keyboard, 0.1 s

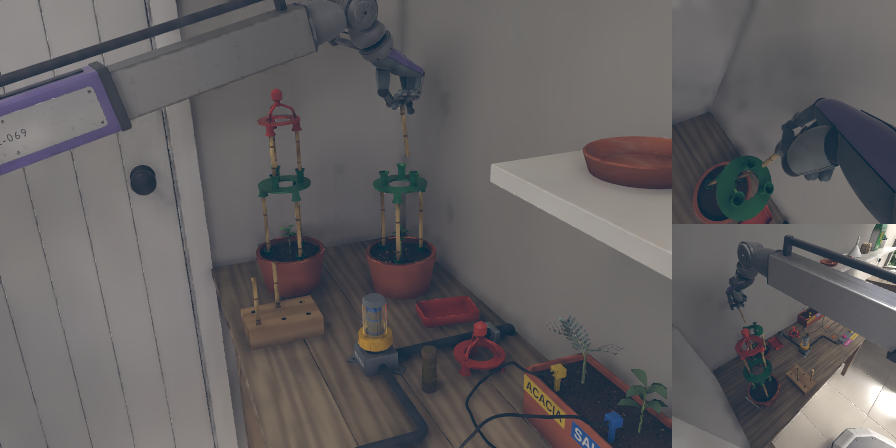R 106 267 1240, 0 100 -1, 78 0 62, 0, tips 25 63 97, 21 92 122, 6 34 100, -8 27 81, -17 28 72. Base. Camera 639, -2 37 93, 100 5 0

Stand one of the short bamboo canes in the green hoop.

> a1 f4 w1 i2 j2
